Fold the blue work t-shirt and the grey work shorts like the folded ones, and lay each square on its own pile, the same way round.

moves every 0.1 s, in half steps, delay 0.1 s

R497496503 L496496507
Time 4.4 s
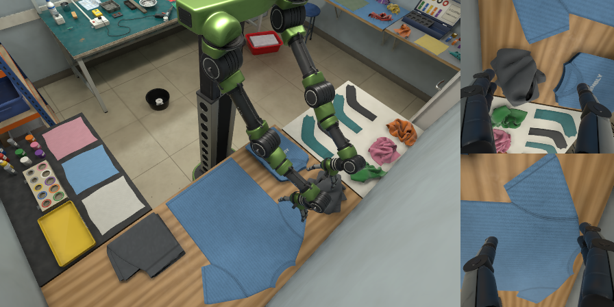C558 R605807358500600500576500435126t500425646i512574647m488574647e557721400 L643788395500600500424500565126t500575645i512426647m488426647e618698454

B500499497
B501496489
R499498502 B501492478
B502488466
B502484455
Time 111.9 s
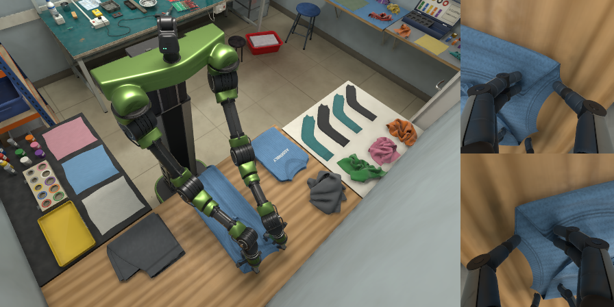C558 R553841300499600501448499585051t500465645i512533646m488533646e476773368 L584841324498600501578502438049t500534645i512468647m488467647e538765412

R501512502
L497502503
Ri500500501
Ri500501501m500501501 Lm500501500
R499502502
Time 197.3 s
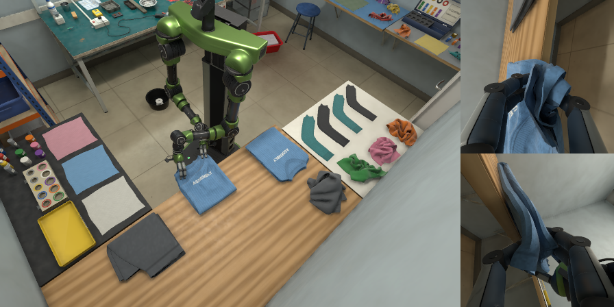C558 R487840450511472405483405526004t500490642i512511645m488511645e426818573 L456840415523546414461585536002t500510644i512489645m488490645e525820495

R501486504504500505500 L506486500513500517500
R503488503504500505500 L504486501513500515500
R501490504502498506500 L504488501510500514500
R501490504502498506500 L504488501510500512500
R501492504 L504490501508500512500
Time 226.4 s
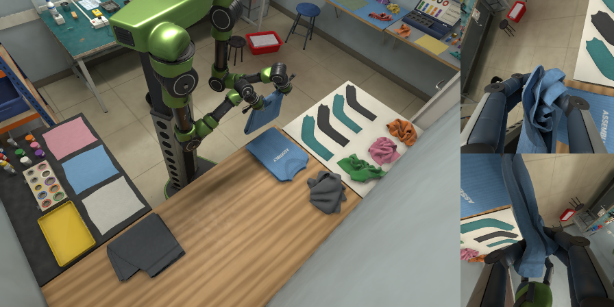C558 R560752485525575561431470566001t500492642i512511645m488510645e471744417 L593752518508575566572541444001t500508643i512489645m488490645e506744519

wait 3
L498498499
R496498495 L496498495
R497498490 L495498491498500499500
R496498485 L496498487495500497500
R495500483 L495498483493500496500
R495500481 L497498482
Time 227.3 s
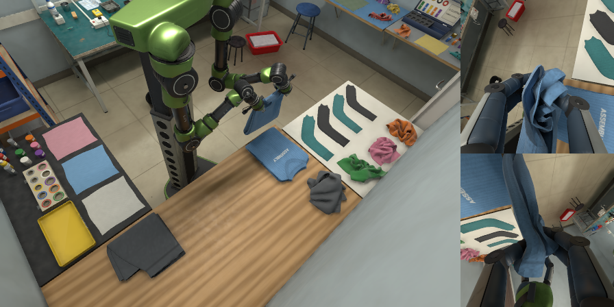C558 R560752484526575561431470566001t500492642i512511645m488510645e470744417 L593752516509576564572540443001t500508643i512489645m488490645e506744519

R496498480 L495498481495500497500
R496498478 L496498480495500497500
R496498478 L496498480493500496500
R496498478499498498500 L496498480493500496500
R496498480 L495498483
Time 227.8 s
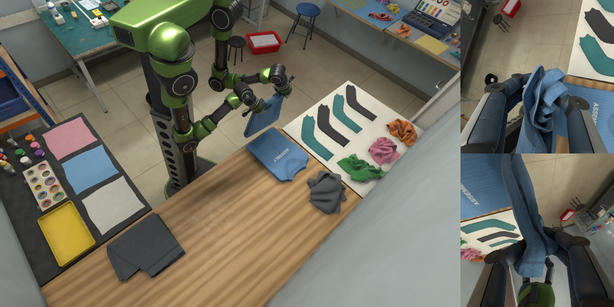C558 R559752479526575561431470566001t500492642i512511645m488510645e468744415 L593752512510579561573536441001t500508643i512489645m488490645e506744519

R497498482 L496498485495500497500
R496498487 L497498488
L497498490
R496500495 L496500495498500499500
hold
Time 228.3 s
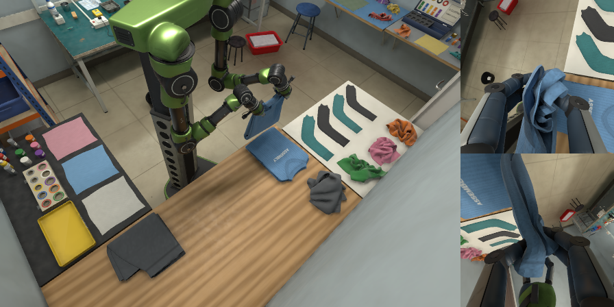C558 R559752476526575561430470565001t500492642i512511645m488510645e466744414 L593752509512580559573533440001t500508643i512489645m488490645e505744519

hold
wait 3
R498498501
hold
R496498501
hold
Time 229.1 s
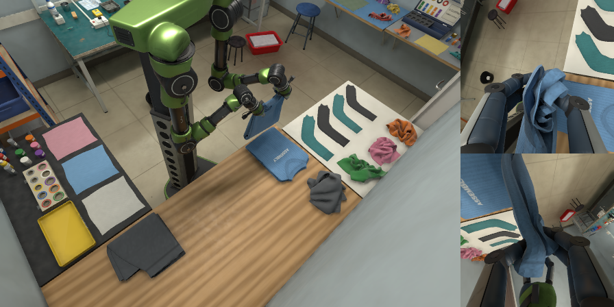C558 R559752476526575561430470565001t500492642i512511645m488510645e466744414 L593752509512581558573532440001t500508643i512489645m488490645e505744520

hold
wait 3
R498502501 L498500501
R498512501e502514501 L498512501e500514500
R496530501e502532501 L498528501e500532500
R496546499e502548501 L496546499e500548500
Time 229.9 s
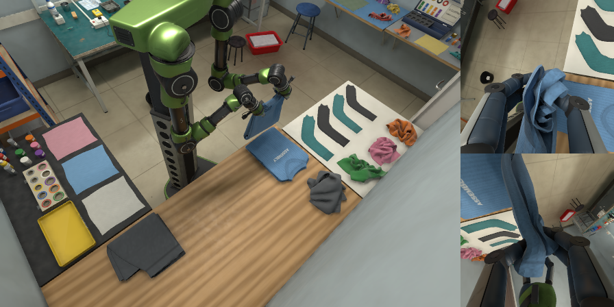C558 R559753476526575561430470565001t500492642i512511645m488510645e466744414 L593753509512581558573532440001t500508643i512489645m488490645e505744520

R496550499e502554501 L498550499e502554499
R498544499e502548501 L498544499e502548499
R498528501e502532501 L498528501e502532499
R498512501
hold
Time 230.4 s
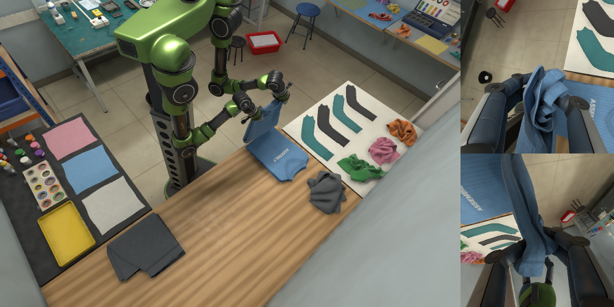C558 R559763476525575561430470565001t500492642i512511645m488510645e466754414 L593763509512581558573532440001t500508643i512489645m488490645e505754519

hold
hold
hold
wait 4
R496500499 L498500499
R498504499 L498504499
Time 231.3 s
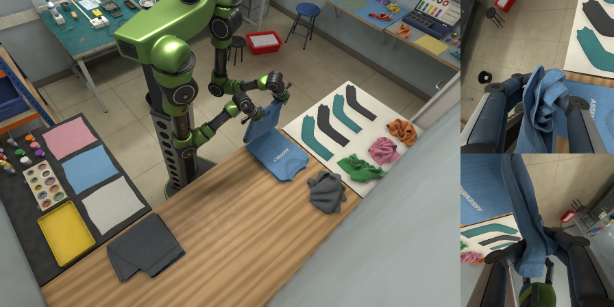C558 R559763476526575561430470565001t500492642i512511645m488510645e466754414 L593763509512581558573532440001t500508643i512489645m488490645e505754520

R499508498 L498506499
R499510498 L499510498
R499512496 L499512498
R499514496 L501514498
R501518496 L501516496
